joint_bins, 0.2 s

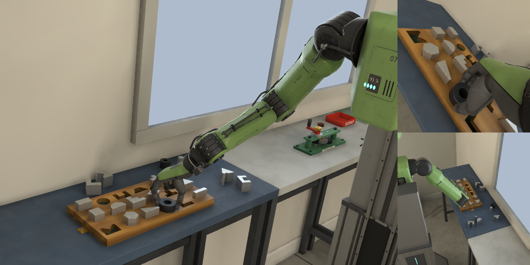R joints -22 38 100 -64 79, 335 -447 43, 0 2 -100, 51 -86 -1, 42, tips 14 18 125, 24 75 125, 7 76 126, -10 43 56. Torso joints 895. Camera 1145 558 786, -62 -69 -37, -77 63 12

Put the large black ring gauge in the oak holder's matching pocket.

129 127 127 128 127 73 129 128 128 128 128 128 128 128 128 128 128 128 128
